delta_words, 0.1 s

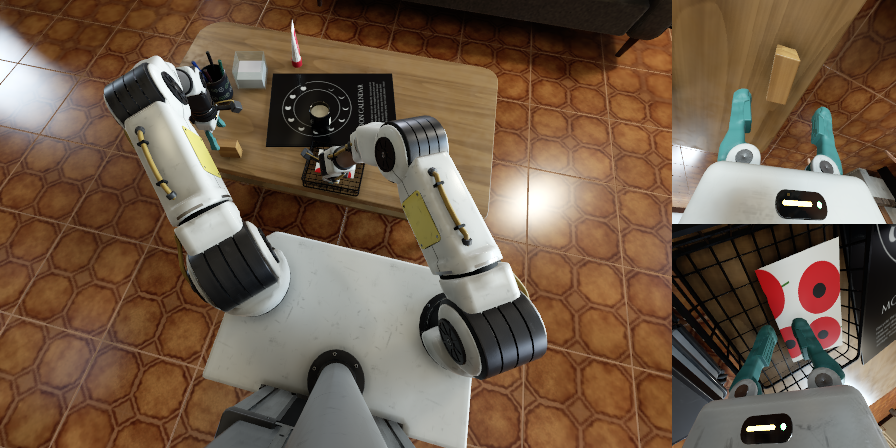R -6 820 488, 1 91 42, 23 -41 88, 18. L -349 742 568, 0 100 -1, -6 -1 -100, 68. Camera 847, 0 93 36, 100 0 0

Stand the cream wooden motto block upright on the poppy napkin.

R up 4 near 2 L right 0
